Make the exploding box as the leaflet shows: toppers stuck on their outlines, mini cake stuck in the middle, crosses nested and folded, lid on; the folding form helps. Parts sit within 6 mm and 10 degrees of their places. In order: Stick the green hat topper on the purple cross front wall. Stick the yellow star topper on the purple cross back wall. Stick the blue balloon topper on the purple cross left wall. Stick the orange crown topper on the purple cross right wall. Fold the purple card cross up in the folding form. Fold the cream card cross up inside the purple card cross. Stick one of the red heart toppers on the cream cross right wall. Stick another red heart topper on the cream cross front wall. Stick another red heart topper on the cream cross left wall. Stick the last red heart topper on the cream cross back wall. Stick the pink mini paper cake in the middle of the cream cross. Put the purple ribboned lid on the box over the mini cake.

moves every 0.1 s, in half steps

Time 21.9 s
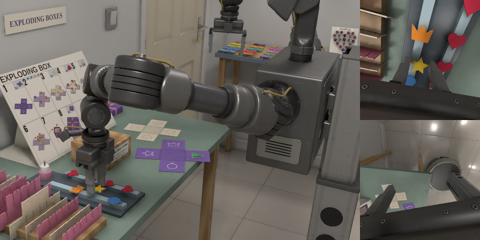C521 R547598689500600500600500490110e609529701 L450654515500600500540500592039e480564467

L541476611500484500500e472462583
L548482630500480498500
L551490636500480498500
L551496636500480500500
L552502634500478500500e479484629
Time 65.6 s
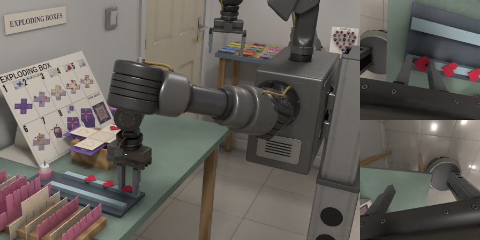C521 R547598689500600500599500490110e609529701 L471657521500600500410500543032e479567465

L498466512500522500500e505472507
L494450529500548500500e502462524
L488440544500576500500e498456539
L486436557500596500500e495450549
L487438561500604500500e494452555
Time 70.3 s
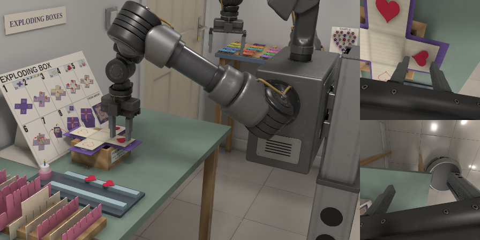C521 R547598689500600500600500490110e609529701 L459642572500600500591500459044e474547516

L496482406e504504402
L495496371e504518374
L493512357500502500500e511524367
L494532363e516530378
L496556379
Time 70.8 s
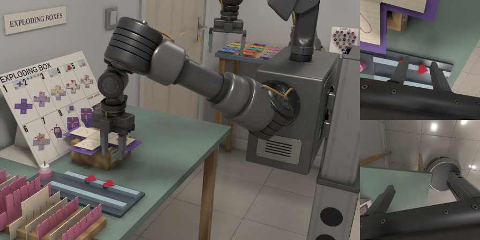C521 R547598688500600500600500490110e609529701 L458644539500600501591501458044e476551487

L498562405e504562417
L497554442e496556448
L498536472
hold
hold
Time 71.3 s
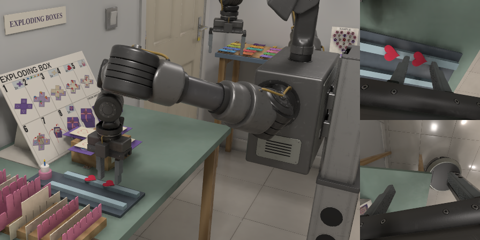C521 R547598689500600500600500490110e609529701 L457654528500600500591500458044e477562474

hold
L500500500
L500504500
L500514500
L500524502
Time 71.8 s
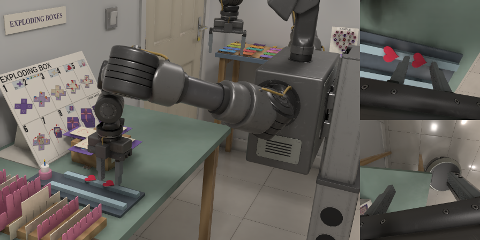C521 R547598689500600500600500490110e609529701 L458655528500600500591500458044e476562474

L500520500
L500508500
hold
hold
hold
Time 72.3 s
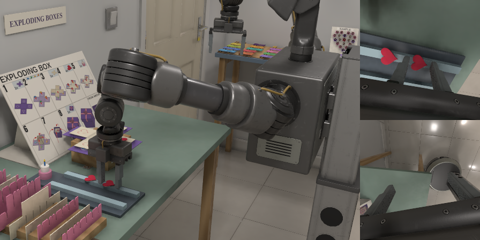C521 R547598689500600500600500490110e609529701 L458657528500600500591500458044e475564475

L500500500500500500485
hold
hold
hold
L500496500
L497482507500494500496
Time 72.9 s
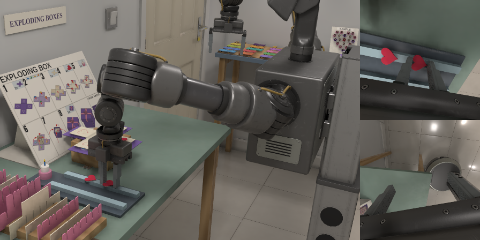C521 R547598689500600500599500490110e609529701 L458657528500600500591500459032e476564474

L492464515500482500500
L479442537500454500500
L467424562500424500500
L457422581500406500500
L452432588500396500500e487462591
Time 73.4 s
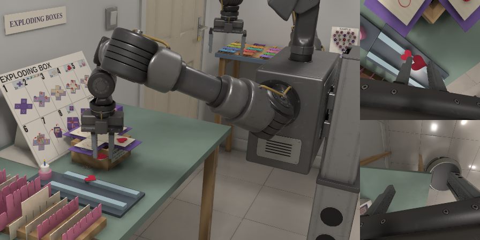C521 R547598689500600500599500490110e609529701 L450640542500600500599500515032e474556485

L452458588500392500500e486474597
L452482588500394500500e489482601
L456504583500398500500e484504595
L459516575500408502500e482520584
L469526553500432502500e484526559
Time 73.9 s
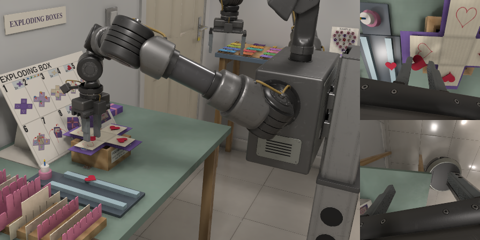C521 R547598689500600500599500490110e609529701 L439639563500600500552500586032e470554510

L482526531500460502500
L492516511500482500500
L498506502502494500500
hold
hold
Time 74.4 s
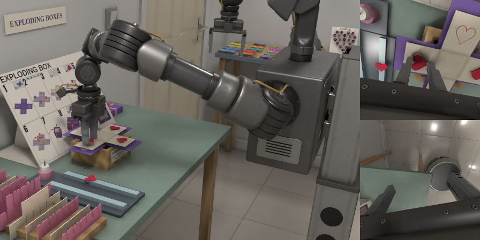C521 R547598689500600500600500490110e609529701 L437642565500600500540499592032e469557514

hold
L498508498
L498514498
L498516498500498500500
L500512500
hold
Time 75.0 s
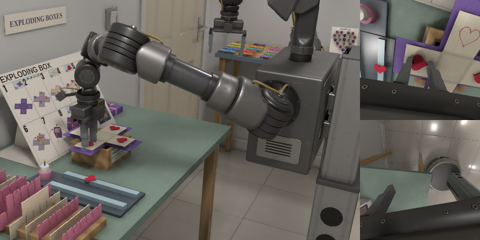C521 R547598689500600500599500490110e609529701 L437644565500600500540500592032e468559514

hold
L500498500
L500494500
L500492500
hold
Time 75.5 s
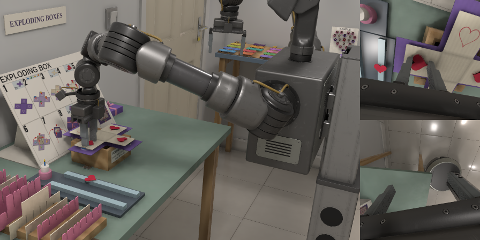C521 R547598689500600500600500490110e609529701 L437644565500600500540500592032e469558514

hold
hold
hold
L500500500500500500517
hold
hold
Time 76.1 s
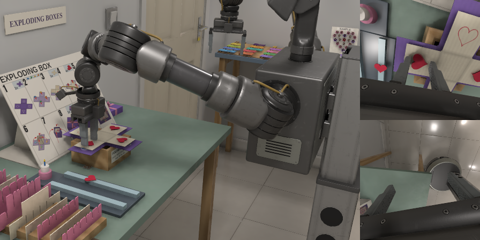C521 R547598689500600500600500490110e609529701 L437643565500600500540500592046e469558514

hold
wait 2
L501494494
L504480485
L508468458
L515466421500502500500
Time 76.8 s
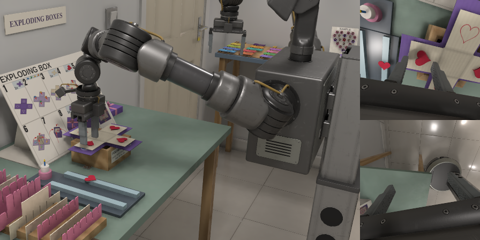C521 R547598689500600500599500490110e609529701 L438640562500600500540500592049e470556510

L521474386500504500500e529466395
L526490365e535476380
L524526387500502500500
L513576435
L504594475
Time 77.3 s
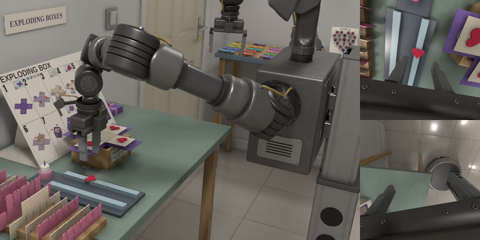C521 R548597688500600500600500490110e609529701 L443643535500600501542499591049e474556485

L499576496
L500540502
L502514500
hold
hold
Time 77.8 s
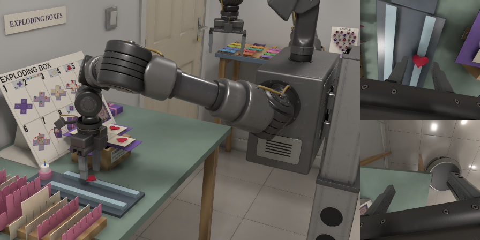C521 R548598689500600500599500490110e609529701 L443654534500600500542500591049e472562485

hold
hold
hold
L500512500
L500524500500502500500
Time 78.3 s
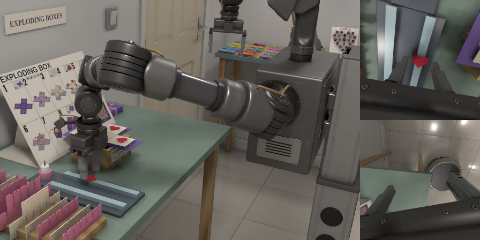C521 R548598689500600500600500490110e609529701 L443654535500600500542500591049e472563485

L498520500
L500508500
hold
hold
hold
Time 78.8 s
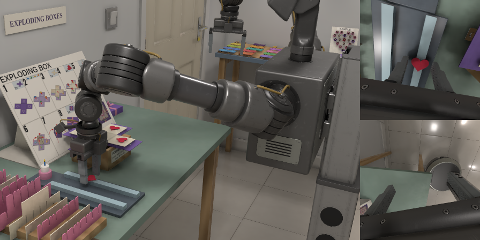C521 R548598689500600500600500490110e609529701 L443657535500600500542500591049e471564485

L500500500500500500484
hold
hold
L500500500
L500492500
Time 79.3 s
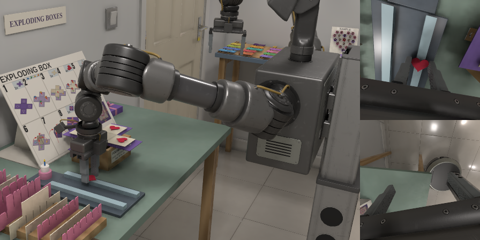C521 R547598689500600500599500490110e609529701 L443657535500600500542500591035e471564485

L500476500500500500496
L500446500
L500414502
L494402525
L482414567
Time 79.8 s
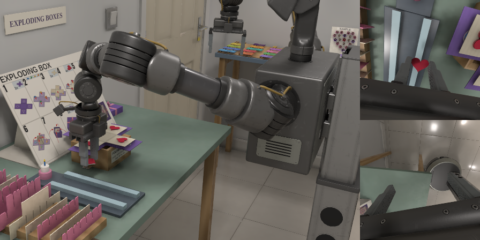C521 R547598689500600500600500490110e609529701 L442644535500600501542500591035e474556486

L469446608
L461476633498498500500
L458498642
L458508640
L461514631
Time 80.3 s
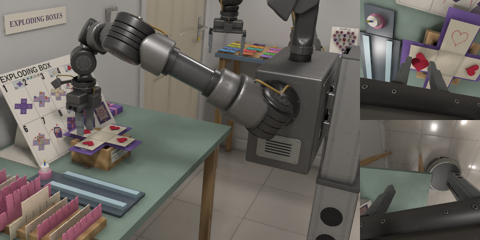C521 R547598689500600500599500490110e609529701 L433635568500600499541500591035e471554520

L465522616
L473526589
L482528555
L491522524
L497512505502498500500
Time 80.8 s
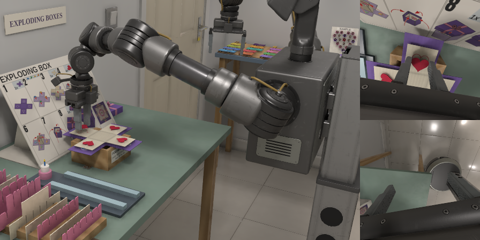C521 R547598689500600500600500490110e609529701 L427641588500600499541500591035e473562545

hold
hold
hold
L500508502
L500516502500498500500
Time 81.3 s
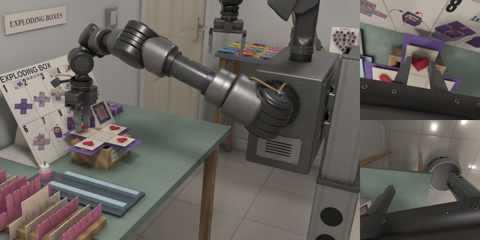C521 R547598689500600500599500490110e609529701 L427642588500600500541500591035e472563545

L500518500
L500512500
L500506500
hold
L500498500
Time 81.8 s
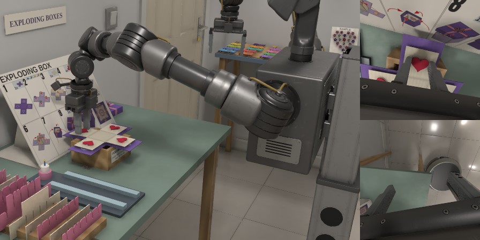C521 R548598689500600500599500490110e609529701 L427644589500600500540500592035e472565545

L500492498
hold
hold
L502498500
hold
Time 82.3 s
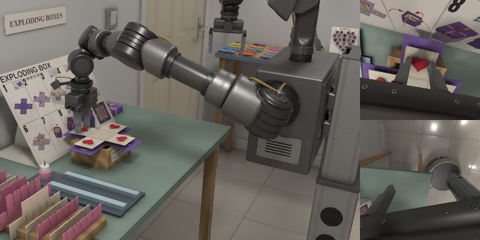C521 R548598689500600500599500490110e609529701 L427643588500600500540500592035e472564545

hold
hold
L500500500500500500512
hold
hold
hold
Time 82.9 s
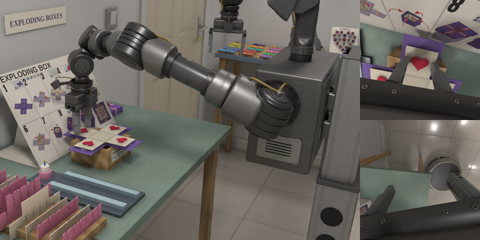C521 R547598689500600500600500490110e609529701 L427643588500600500540500592047e472564545

L499492492
L493478477
L480468446
L466468406500502500500
L455478375e488474417
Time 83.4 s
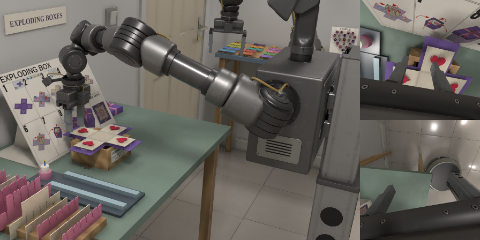C521 R548598689500600499599500490110e609529701 L422637575500600500541500591047e471560538

L449494362
L450512366
L451526372
L460534395498502500500
L475536427
